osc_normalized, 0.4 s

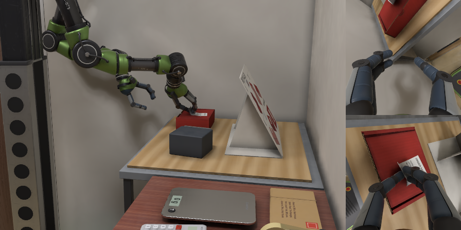R 567 5 85, 52 33 -79, 82 -45 35, 0, tips 0 -5 145, 12 6 147, -12 14 145. L 380 119 97, 77 0 -64, -56 -50 -66, 45, tips 0 32 145, 12 -31 146, -12 -30 147. Base. Camera 510 -1699 468, -1 97 -23, 100 1 0

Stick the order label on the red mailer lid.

[0.028, 0.004, -0.028, 0.000, 0.395, 0.263, 0.44, 0.000, -0.151, -0.002, 0.000, 0.116, -0.001, 0.000, 0.133, 0.004, 0.003, 0.000, -0.001, 0.000, 0.000, 0.000, 0.28, 0.000, 0.000, 0.000, 0.000, 0.000, 0.000, 0.000, 0.000, 0.000, 0.000, 0.000, 0.000]
